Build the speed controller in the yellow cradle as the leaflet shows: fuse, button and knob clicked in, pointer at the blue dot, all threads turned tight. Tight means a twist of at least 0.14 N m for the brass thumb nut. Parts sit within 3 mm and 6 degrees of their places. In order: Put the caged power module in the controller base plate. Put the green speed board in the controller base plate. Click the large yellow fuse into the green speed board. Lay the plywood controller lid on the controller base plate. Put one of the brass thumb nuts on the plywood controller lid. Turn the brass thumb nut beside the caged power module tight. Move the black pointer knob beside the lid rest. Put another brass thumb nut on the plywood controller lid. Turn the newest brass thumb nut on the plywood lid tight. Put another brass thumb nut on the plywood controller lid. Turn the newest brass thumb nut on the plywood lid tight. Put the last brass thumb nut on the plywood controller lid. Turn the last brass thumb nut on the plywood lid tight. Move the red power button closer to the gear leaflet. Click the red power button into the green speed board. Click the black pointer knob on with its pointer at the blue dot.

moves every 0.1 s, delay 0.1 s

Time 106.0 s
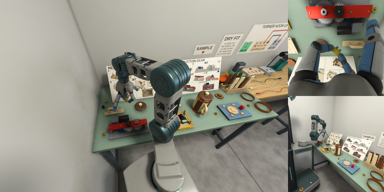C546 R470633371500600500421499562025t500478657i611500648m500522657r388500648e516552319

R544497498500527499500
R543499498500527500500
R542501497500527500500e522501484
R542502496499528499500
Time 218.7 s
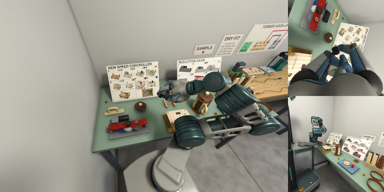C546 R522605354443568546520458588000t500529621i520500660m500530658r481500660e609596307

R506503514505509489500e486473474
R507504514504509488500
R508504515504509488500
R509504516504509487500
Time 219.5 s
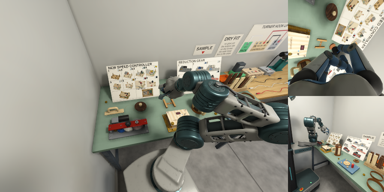C546 R529609367483576563523441577000t500529621i520500660m500530658r481500660e594573292

R514510521498509487500
R516512523497508487500e451478480
R518514524495507489500e449473485
R521515524494506491500
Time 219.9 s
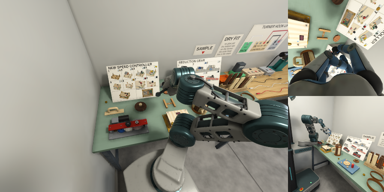C546 R536614376506579561521439577000t500529621i520500660m500530658r481500660e576565287

R522516524494505493500
R523517523494505496500
R524516522494505498500
R524516520495504499500
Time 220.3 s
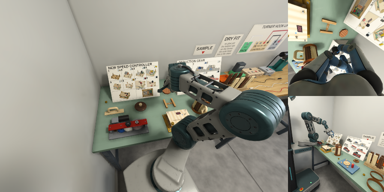C546 R545621386520583552521445581000t500529621i520500660m500530658r481500660e558555289

R525516519496503500500
R527516517496502501500
R528515517497502502500
R528516515498502503500
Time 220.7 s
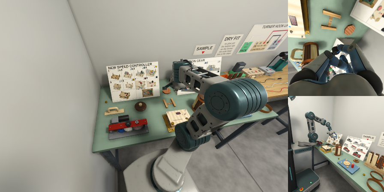C546 R556628394523587544525451584000t500529621i520500660m500530658r481500660e552552299

R528517513499502503500
R527516511500502503500
R525516510500502504500
R521514507501501504500
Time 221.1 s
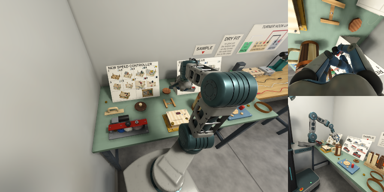C546 R568635400521589540530455584000t500529621i520500660m500530658r481500660e553552307

R517513505501501503500
R512510502501501502500
R508507502
R504503501501500501500
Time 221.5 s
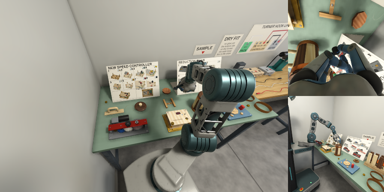C546 R575641402517590540534456583000t500529621i520500660m500530658r481500660e556553311

hold
R500500499
hold
R500500500
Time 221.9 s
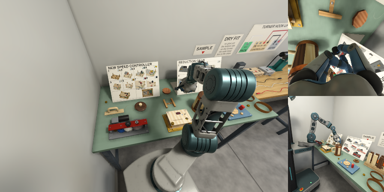C546 R576642403516590541534456583000t500529621i520500660m500530658r481500660e556553311

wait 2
R500505500
R500511500
R500517500
R500520500
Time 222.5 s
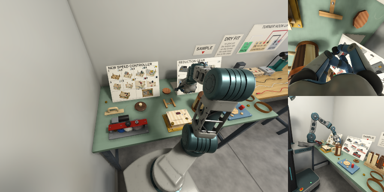C546 R576644403516590541534456583000t500529621i520500660m500530658r481500660e556553312

R499524500
R499527500
R500529500
R501530499
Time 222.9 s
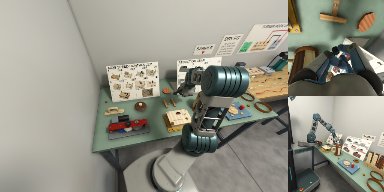C546 R576654403516590541534456583000t500529621i520500660m500530658r481500660e557554318

R500528499
R500525500
R500520500e504508512
R500516500
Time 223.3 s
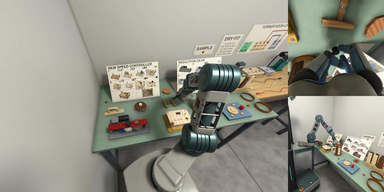C546 R576666403516590541534456583000t500529621i520500660m500530658r481500660e558557325

R500511499
R500508500
R500505500
hold
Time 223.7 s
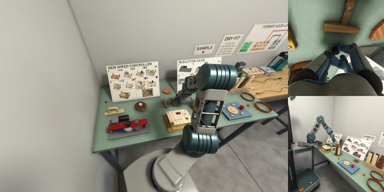C546 R576671403517590541534456583000t500529621i520500660m500530658r481500660e559559329

hold
hold
Ri503500500r497500500
hold
hold
Ri503500500r497500500
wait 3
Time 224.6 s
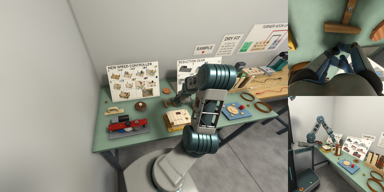C546 R576672403516590541534456583000t500529621i522500660m500530658r478500660e559559329

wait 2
R500496500i507500502r494500502
R500491500i510500502r491500502
R500486500i506500500r494500500
R500482501i502500498r498500498
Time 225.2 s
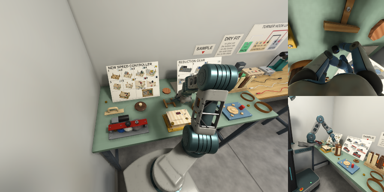C546 R576669402516590541534456583000t500529621i529500661m500530658r472500661e558558328

R500479501r499500498
R500479500i499500498r501500498
R500482500i499500498
R500486500r501500499
